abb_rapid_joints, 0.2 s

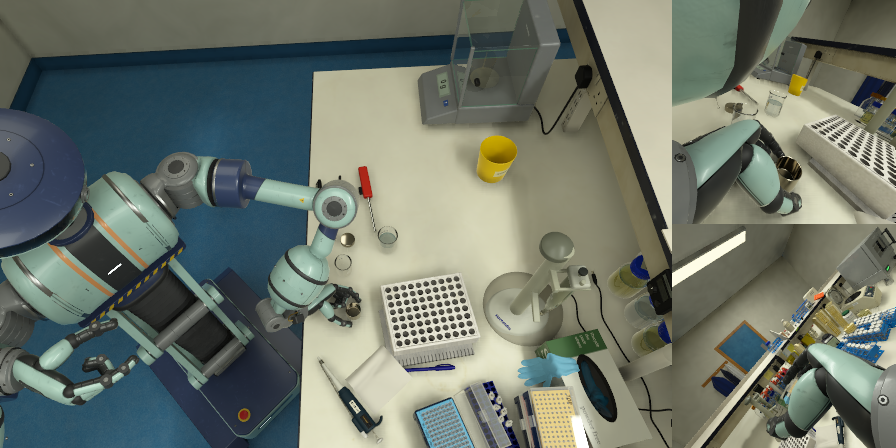R joints 84 39 -26 139 -112 79 -47, 380 -37 1434, 11 98 -16, 99 -12 -1, 34, tips 15 13 124, 15 80 126, 6 44 74, -10 40 66. L joints 90 39 -133 123 -136 114 49, 454 340 916, 73 33 -60, 42 -91 0, 34, tips 15 -13 124, 15 -81 125, 6 -44 74, -10 -40 66. Torso joints 450. Camera 759 98 2094, -39 29 -88, 70 71 -7
T_ROB_R: MoveAbsJ [84.0,38.8,-26.3,139.0,-111.6,79.4,-47.5], vmax, fine, tool0;
T_ROB_R: g_MoveTo 33.8;
T_ROB_R: Set_thumb [14.9,13.2,124.5];
T_ROB_R: Set_index [15.2,80.3,125.5];
T_ROB_R: Set_middle [6.3,43.6,74.2];
T_ROB_R: Set_ring [-10.0,40.4,66.1];
T_ROB_L: MoveAbsJ [89.6,39.1,-133.1,123.3,-136.3,114.3,49.1], vmax, fine, tool0;
T_ROB_L: g_MoveTo 33.9;
T_ROB_L: Set_thumb [15.3,-13.2,124.5];
T_ROB_L: Set_index [15.1,-80.8,125.2];
T_ROB_L: Set_middle [6.0,-43.5,73.9];
T_ROB_L: Set_ring [-10.3,-40.1,65.8];
Set_torso [449.7];

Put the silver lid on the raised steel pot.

T_ROB_R: MoveAbsJ [79.6,35.3,-32.1,137.5,-117.7,75.4,-52.3], vmax, fine, tool0;
T_ROB_R: g_MoveTo 33.7;
T_ROB_R: Set_thumb [14.9,13.4,124.5];
T_ROB_R: Set_index [15.1,80.5,125.5];
T_ROB_R: Set_middle [6.3,43.6,73.6];
T_ROB_R: Set_ring [-9.7,40.4,66.6];
T_ROB_L: MoveAbsJ [90.2,39.3,-132.9,124.2,-135.8,114.9,49.1], vmax, fine, tool0;
T_ROB_L: g_MoveTo 33.8;
T_ROB_L: Set_thumb [15.2,-13.6,124.5];
T_ROB_L: Set_index [15.2,-81.3,125.2];
T_ROB_L: Set_middle [6.0,-43.7,73.6];
T_ROB_L: Set_ring [-10.3,-40.3,65.1];
